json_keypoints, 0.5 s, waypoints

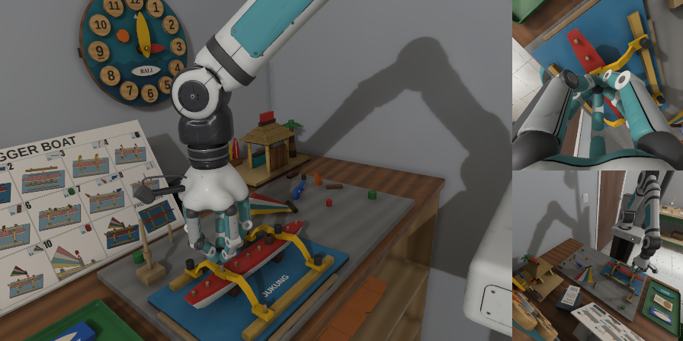R 492 287 125, 0 0 -100, 11 -99 0, 10, tips 0 -12 146, 12 -4 146, 8 11 146, -8 11 146, -12 -3 147. Base. Camera 119 589 432, 64 -69 -35, -75 -66 -6
{"arm": {"points": [492.1, 286.5, 244.6, 490.6, 301.9, 124.6, 493.9, 271.8, 124.5], "thumb": [0.0, -12.3, 145.8], "index": [11.8, -4.0, 146.1], "middle": [8.1, 10.9, 146.3], "ring": [-7.7, 11.2, 145.9], "little": [-11.7, -3.3, 146.5]}, "base": [0.0, 0.0, 0.000]}

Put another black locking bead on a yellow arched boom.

{"arm": {"points": [492.4, 287.2, 221.0, 491.5, 296.4, 101.0, 493.6, 276.5, 101.1], "thumb": [0.0, -4.6, 141.6], "index": [1.0, -0.1, 139.4], "middle": [1.7, 0.1, 139.3], "ring": [-2.5, 1.9, 140.5], "little": [1.3, -0.3, 138.5]}}
